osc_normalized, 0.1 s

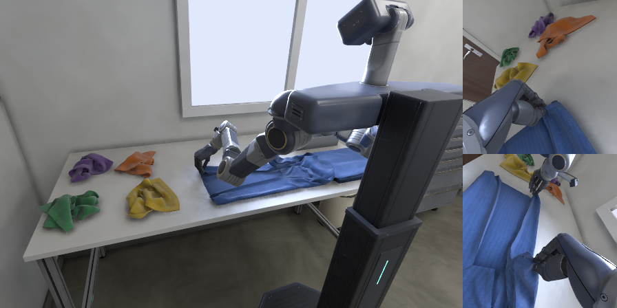R 570 -46 896, -1 -1 -100, 37 93 -1, 0, tips 15 38 124, 22 50 126, 3 48 126, -12 47 121, -28 49 109. L 581 339 847, 1 3 -100, -7 -100 -3, 0, tips 15 -43 123, 22 -51 126, 4 -48 126, -13 -47 122, -27 -49 109. Base. Camera -480 598 1491, 83 -32 -46, -34 -94 4

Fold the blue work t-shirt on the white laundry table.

[-0.042, -0.048, 0.033, 0.003, -0.010, 0.080, 1.00, 0.000, 0.000, 0.000, 0.000, 0.000, 0.000, 0.000, 0.000, 0.000, 0.000, 0.000, 0.000, 0.000, 0.000, 0.000, -0.026, 0.000, 0.001, 0.000, 0.000, 0.000, 1.00, 0.000, 0.000, 0.000, 0.000, 0.000, 0.000, 0.000, 0.000, 0.000, 0.000, 0.000, 0.000, 0.000, 0.000, 0.000, 0.000, 0.000, 0.000]
